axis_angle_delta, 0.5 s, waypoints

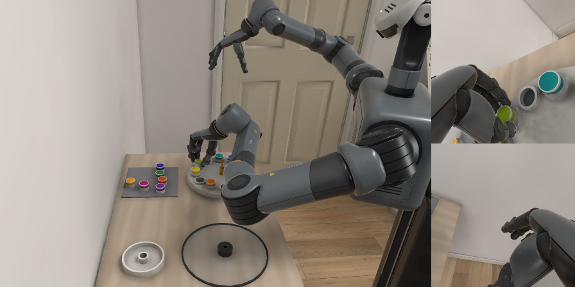R 546 -265 318, 0 0 -100, 100 0 0, 96, tips 17 -13 122, 29 106 123, 6 107 125, -18 107 121. L 575 -67 50, 17 21 -96, -86 51 -4, 21, tips 17 -28 123, 25 -66 124, 6 -66 124, -13 -40 59. Base. Camera 233 921 666, 25 -85 -47, -95 -30 4

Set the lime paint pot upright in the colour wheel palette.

right position: 0.0 0.0 0.0
left position: 0.4 0.5 0.9; rotation: -0.80 0.60 0.06 15.1; gripper: 0.6; thumb: 0.1 -0.9 -0.2; index: 0.0 0.5 -0.1; middle: 0.0 0.4 -0.1; ring: 0.0 -0.1 -0.2
base: 0.0 0.0 0.0
